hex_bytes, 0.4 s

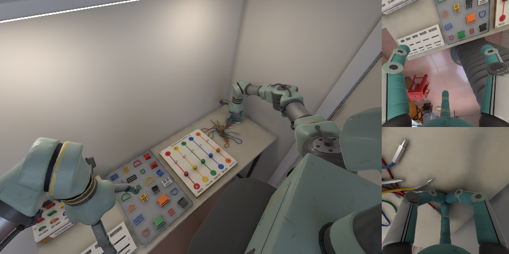R 264 778 798, 0 100 0, 81 0 59, 4, tips 0 -7 133, 7 4 133, -12 7 133. L -207 467 136, 0 100 0, 62 0 78, 142, tips 0 82 147, 71 -41 147, -71 -41 147. Base. Camera 1537, 0 73 69, 100 1 0

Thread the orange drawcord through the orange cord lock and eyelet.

800800800800800800FFF8007F67E67D37E97DE8477E37DD800800800800800800000800800800800800800800800800800800800
